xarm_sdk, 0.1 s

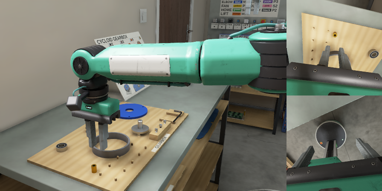R 347 -137 378, 0 1 -100, 0 -100 -1, 110. L 417 758 76, 0 -1 -100, 98 22 -1, 23. Base. Camera -23 1126 403, 59 -74 -33, -78 -62 0
right.set_servo_cartesian([346.7, -137.4, 377.8, -179.4, 0.1, 0.0])
right.set_gripper_position(850)
left.set_servo_cartesian([416.7, 757.7, 75.5, -179.7, 0.3, 102.6])
left.set_gripper_position(176)
base.move(0.0, 0.0, 0.0)

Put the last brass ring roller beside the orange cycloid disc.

right.set_servo_cartesian([346.7, -137.2, 377.5, -179.4, 0.1, 0.0])
left.set_servo_cartesian([408.9, 779.2, 60.0, -179.8, 0.1, 102.6])
